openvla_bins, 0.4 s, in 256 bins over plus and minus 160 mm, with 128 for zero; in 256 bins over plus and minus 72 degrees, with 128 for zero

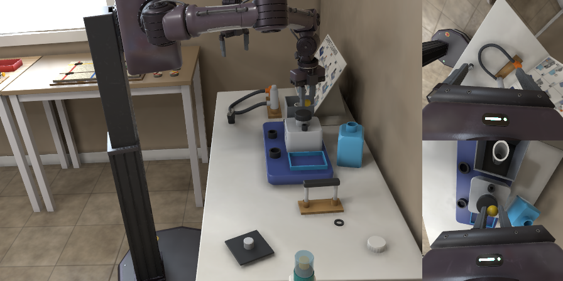R 337 -138 1542, 8 87 49, 95 -21 21, 25. L 107 -398 1937, 9 87 49, 85 -32 42, 110. Base. Camera 872, -8 -87 -49

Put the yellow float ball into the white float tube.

125 94 192 128 128 128 55 128 128 128 128 128 128 255 128 128 128
